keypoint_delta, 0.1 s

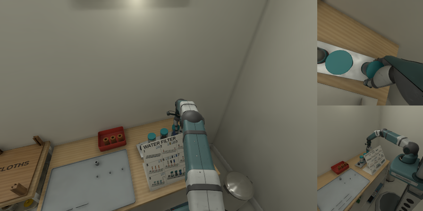R 133 814 705, 0 80 -60, 0 60 80, 71, tips 15 41 125, 23 126 114, 4 129 120. Base. Camera 940, 0 63 78, 100 0 0

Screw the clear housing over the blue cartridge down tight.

R502499498486510514495491488t503515495i499494504m500498501 B500500500
